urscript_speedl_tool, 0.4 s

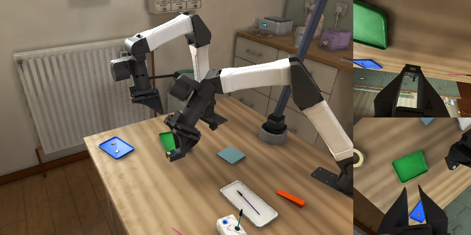R -59 489 880, 21 94 -25, 11 -28 -95, 29. L 14 547 713, -51 82 -27, 46 -1 -89, 34. Camera 617, 0 51 86, 100 0 0

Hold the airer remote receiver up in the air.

speedl(in_tool([0.011, 0.027, -0.002, -0.07, 0.03, 0.13]), a=5) # right
rq_move(156) # right
speedl(in_tool([0.015, 0.047, -0.046, 0.40, 0.01, 0.61]), a=5) # left
rq_move(173) # left
